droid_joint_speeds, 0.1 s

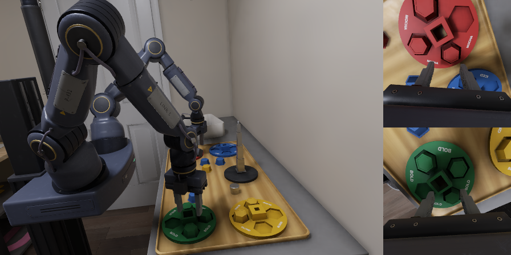R joints 18 38 13 119 -57 34 -20, 387 -234 873, 0 0 -100, 89 -45 0, 51. L joints 4 45 -10 101 -30 36 -20, 460 289 863, -3 7 -100, 56 83 4, 51. Torso joints 579. Base. Camera 406 -795 1289, 2 96 -29, 99 -6 -10

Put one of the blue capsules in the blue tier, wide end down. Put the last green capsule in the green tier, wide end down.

[-0.58, 0.23, 0.12, -0.08, -0.01, 0.15, 0.74, 0.53, -0.10, 0.14, 0.23, -0.24, -0.02, 0.14, -0.25, 0.53, -0.005, 0.000, 0.000, 0.00]
